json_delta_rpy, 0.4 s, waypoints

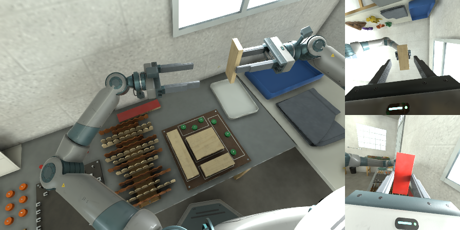R 582 -50 443, -1 100 -7, 100 1 1, 57. L 576 99 415, 2 -100 -3, 100 3 -3, 80. Base. Camera 134 222 880, 53 -5 -85, -14 -99 -3

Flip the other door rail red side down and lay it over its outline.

{"right": {"position": {"x": 2.1, "y": 42.1, "z": 16.0}, "rotation": {"roll": 4.0, "pitch": 0.7, "yaw": -0.9}, "grip": 0.35}, "left": {"position": {"x": 6.9, "y": -49.5, "z": 10.0}, "rotation": {"roll": -1.3, "pitch": -1.2, "yaw": -1.2}}, "base": {"forward": 0.0, "left": -0.4, "turn_left": 0.0}}
